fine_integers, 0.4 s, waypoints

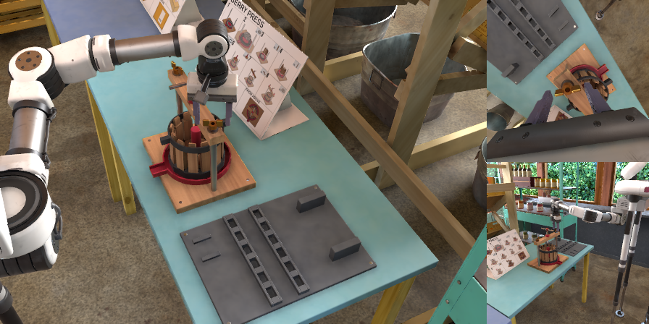R 695 263 268, -1 0 -100, -90 43 1, 61. Base. Camera 339 -625 1135, 31 61 -73, 91 -42 3
69481,26348,26819,16674,-26570,-133,6102,0,0,0

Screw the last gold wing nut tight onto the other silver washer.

68367,27497,26908,17152,-26283,-80,6102,5,19,0
